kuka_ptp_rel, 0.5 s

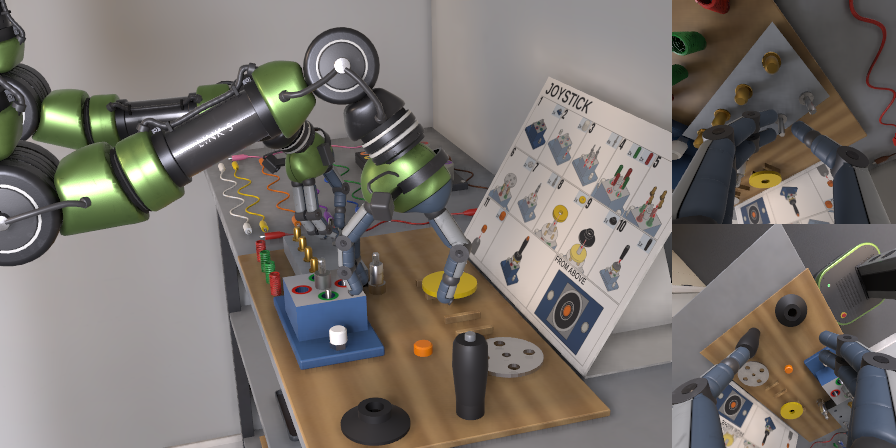R joints 4 4 110 -15 -81 -156, 519 -279 181, -7 3 -100, -86 50 7, 76, tips 0 -47 146, 12 46 147, -12 46 147. L joints -11 -2 94 -35 -56 -112, 547 181 67, 24 -9 -97, 74 66 13, 15, tips 0 17 145, 12 -15 147, -12 -15 146. Torso joints 776. Base. Camera 272 -1111 601, 20 91 -37, 97 -23 -6

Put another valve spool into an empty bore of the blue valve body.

R: GRIP(76.9)
L: PTP_REL {A1 0.04, A2 0.15, A3 -0.24, A4 -0.01, A5 0.09, A6 0.01}
L: GRIP(12.8)
L: SET_thumb({thumb_x 0.0, thumb_y -2.5, thumb_z 0.0})
L: SET_index({index_x 0.0, index_y 2.9, index_z -0.5})
L: SET_middle({middle_x 0.0, middle_y 1.5, middle_z 0.0})
